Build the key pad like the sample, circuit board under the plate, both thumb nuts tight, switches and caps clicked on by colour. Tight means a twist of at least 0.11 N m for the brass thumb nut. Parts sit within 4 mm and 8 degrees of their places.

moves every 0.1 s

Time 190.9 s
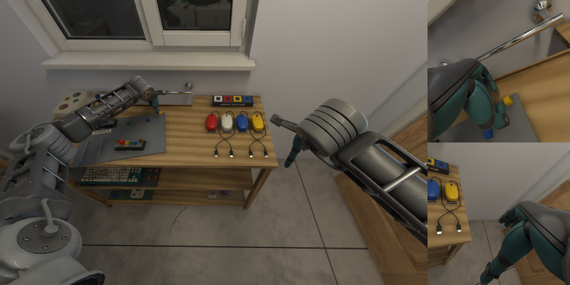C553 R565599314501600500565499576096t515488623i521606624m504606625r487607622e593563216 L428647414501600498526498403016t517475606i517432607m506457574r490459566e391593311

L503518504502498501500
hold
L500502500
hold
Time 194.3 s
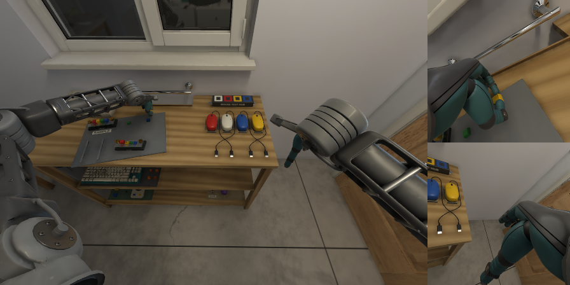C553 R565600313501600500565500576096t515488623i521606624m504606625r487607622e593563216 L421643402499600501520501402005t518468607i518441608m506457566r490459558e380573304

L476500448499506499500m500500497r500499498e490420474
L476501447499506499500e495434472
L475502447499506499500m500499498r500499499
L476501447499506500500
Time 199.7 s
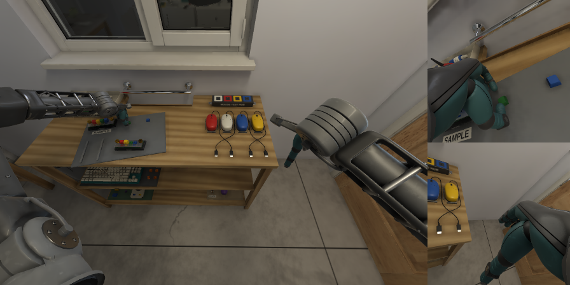C552 R560597316501600500565500576096t515488623i521606624m504606625r487607622e589561218 L385650400500600500535500406016t517475606i517432607m506456574r490460566e374552304

L501511502
L501511501
L500510500
L500507500
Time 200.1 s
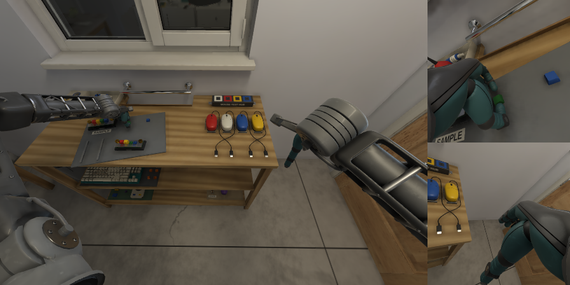C552 R560597316501600500565500576096t515488623i521606624m504606625r487607622e589561218 L385654401500600500534500406016t517475606i517432607m506456574r490460566e374555305

hold
hold
L500500500
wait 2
Lt500495500i500504501
hold
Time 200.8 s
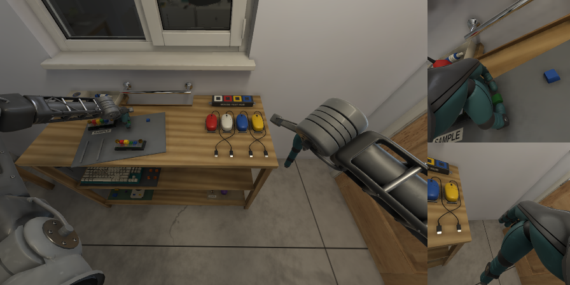C552 R560597316501600500565500576096t515488623i521606624m504606625r487607622e589561218 L385655401500600500534500406014t517474607i517432608m506456574r490460566e374556305

Li500505500
Lt501498500i501506500
hold
Lt500498500i500505500
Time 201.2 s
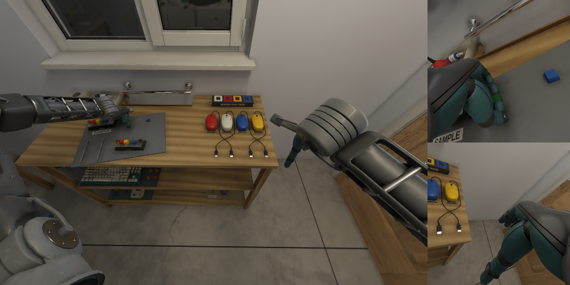C552 R560597316501600500565500576096t515488623i521606624m504606625r487607622e589561218 L385655401500600500534500406007t517469607i518438608m506457574r490460566e374556305

Lt500497500i501506500
Lt500498500i500503500
Lt500499498i500502498
Lt501496497i501504496m500500497r500500497
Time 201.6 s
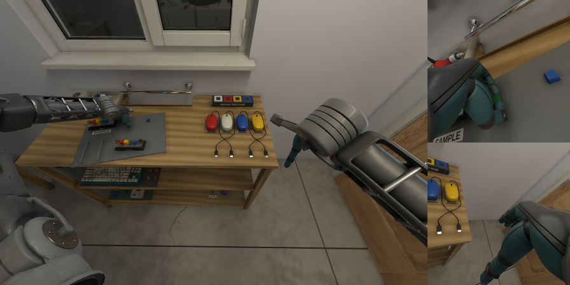C553 R565599313501600500565500576096t515488623i521606624m504606625r487607622e593563216 L389657398500600500535500406005t517469607i518441609m506457574r490460566e379558301

L500496500500501500500
L500486500t500495498i501506497m500500497r500500497
L502473496501503500500m500500497r500500497
L505464487500506500500t499496498m500500497
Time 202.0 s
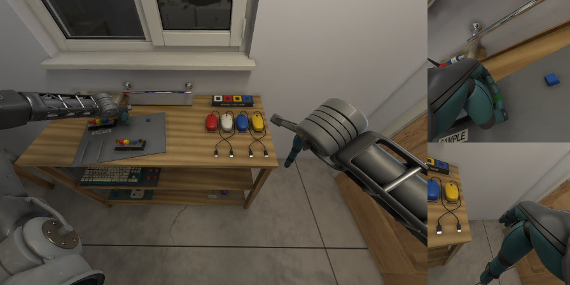C552 R560597316501600500565500576096t515488623i521606624m504606625r487607622e589561218 L385652401500600500533500406005t518468607i518440608m506456571r490460562e374552303

L511468474500509500500m500500497r500500497
L518482460500511500500
L523495449500511500500m500500497r500499497
L524500446499511499500
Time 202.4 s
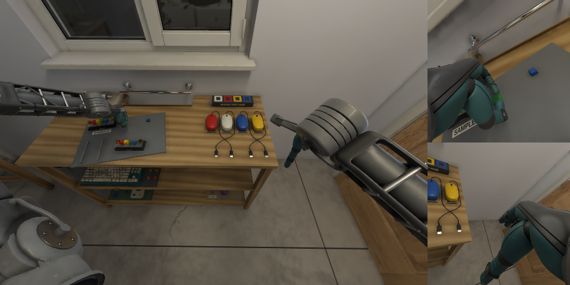C553 R565599313501600500565500576096t515488623i521606624m504606625r487607622e593563216 L396643383499600501520501402005t518468607i518440608m506456567r490459559e379538292

L523501447499510499500i501507497m500500497r500499498
L523501450499510500500
L519504458500509500500
L513509472500507500500m500499499r500499499
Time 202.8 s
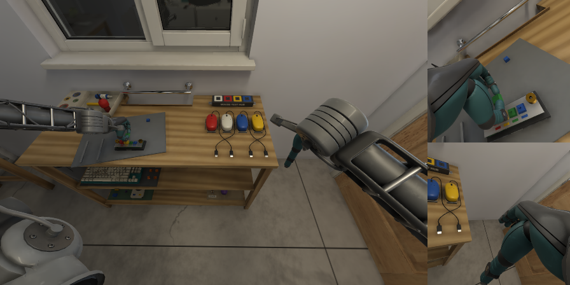C552 R560597316501600500565500576096t515488623i521606624m504606625r487607622e589561218 L401642366500600501506501400005t518468607i518441609m506456564r490459557e370532284

L506510486499505500500
hold
hold
hold
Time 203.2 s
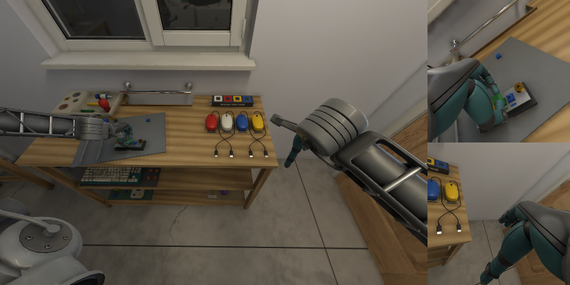C553 R565599313501600500565500576096t515488623i521606624m504606625r487607622e593563216 L406647360500600500502500400005t518468607i518441609m506455563r490458556e373535280

L500501500
hold
hold
L500501501500501500500
L500502501500502500500
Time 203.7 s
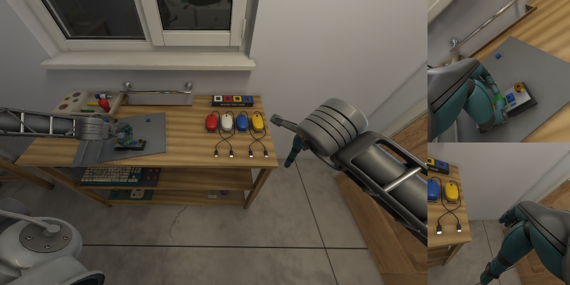C552 R560597316501600500565500576096t515488623i521606624m504606625r487607622e589561218 L402645363500600500501500400005t518468607i518441609m506455563r490458556e369533284

L500504501
L500505501
L500506500
L500506500
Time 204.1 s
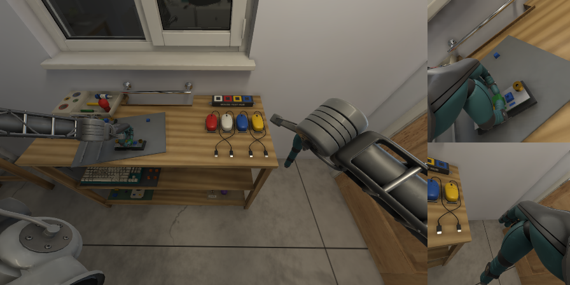C552 R560597316501600500565500576096t515488623i521606624m504606625r487607622e589561218 L402646363500600500500500400005t518468607i518441609m506455563r490458556e368534284

hold
hold
L500500500
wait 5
L500503499t500495497i502508496
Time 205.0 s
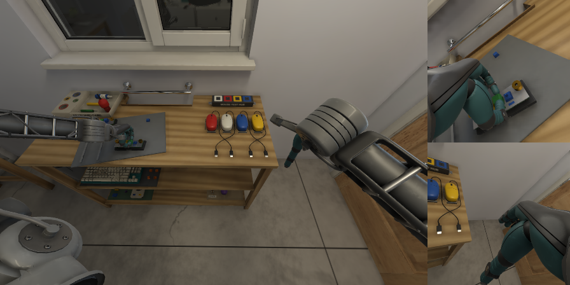C552 R560597316501600500565500576096t515488623i521606624m504606625r487607622e589561218 L402647363500600500500500400005t518468607i518441609m506455563r490458556e368535285

L500505498t500491495i502511494
L500507497t500490494i502512493
L500509497r500499500
Lt500490495
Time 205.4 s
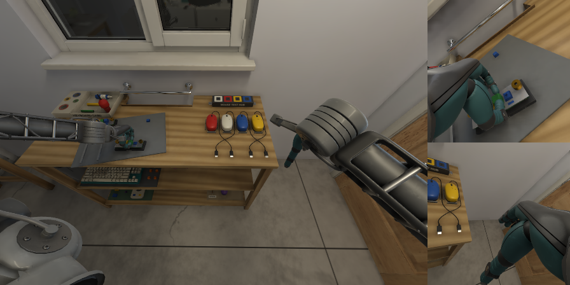C553 R565599314501600500565499576096t515488623i521606624m504606625r487607622e593563216 L406650360500600501500501400005t518468606i518440608m506455563r490457556e372538281

Lt501490495
L500508497
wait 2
L500504498t500495498i501507498
L500499500t500500501i500501500
L500491501t500503501i500498500
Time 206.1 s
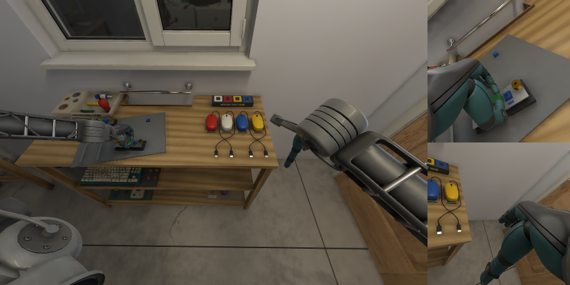C552 R561597316501600500565499576096t515488623i521606624m504606625r487607622e589561218 L402648363500600500500500400006t518468607i518440608m506455563r490457556e368536284

L501482505t500505500i500496499
L503480521501498500500t500507500i499492499m500501503r500501502
L506486539500497500500t499504500m500500506r500502506
L510494552500496500500m500500506r500503507
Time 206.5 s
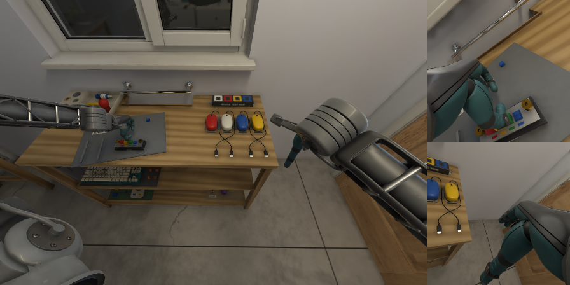C552 R560597316501600500565500576096t515488623i521606624m504606625r487607622e589561218 L403642371500600501502501400015t518475607i517433607m506456566r490458558e372532288

L511497556500496500500m500500506r500502506
L510500556500495500500m500501505r500501504
L510501556501495500500e508533531
L510507552501496500500m500500502r500500502
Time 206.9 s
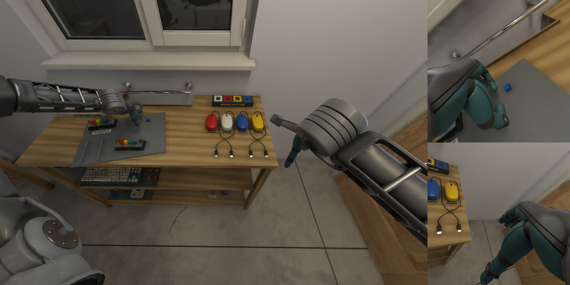C553 R565599313501600500565499576096t515488623i521606624m504606625r487607622e593563216 L412643392500600500509500400016t517475607i517432607m506457573r490460565e381543298

L508514544501496500500
L504521526500496500500
L501522510
L500514501501499500500
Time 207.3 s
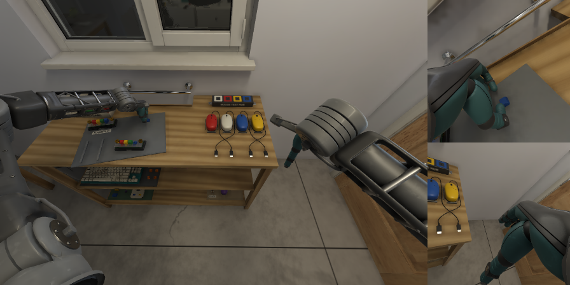C553 R565599313501600500565499576096t515488623i521606624m504606625r487607622e593563216 L414651401500600499513499401016t517475607i517432607m506456574r490460566e381561304

L500505500
hold
hold
hold
L501504502
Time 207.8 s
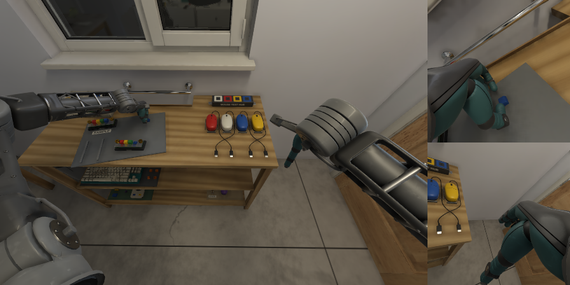C553 R565599313501600500565500576096t515488623i521606624m504606625r487607622e593563216 L414651402500600500513500401016t517475607i517432607m506456574r490460566e381562304

L501508504
L501512503500499500500
L500513501
L500511500
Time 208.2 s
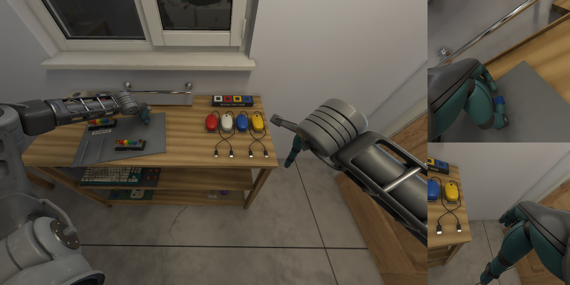C553 R565599313501600500565500576096t515488623i521606624m504606625r487607622e593563216 L414656403500600500514500401016t517475607i517432607m506456574r490460566e380568305

L500508500
L500504500
hold
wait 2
Lt501495500i501504501
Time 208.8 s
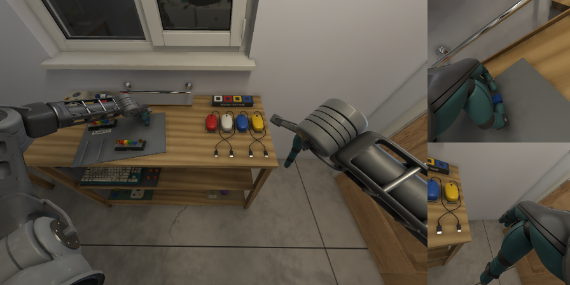C553 R565599313501600500565500576096t515488623i521606624m504606625r487607622e593563216 L414657403500600500514500401016t517475607i517432607m506456574r490460566e380570305

hold
Li500505501
Lt500498500i500505500
Li501506500
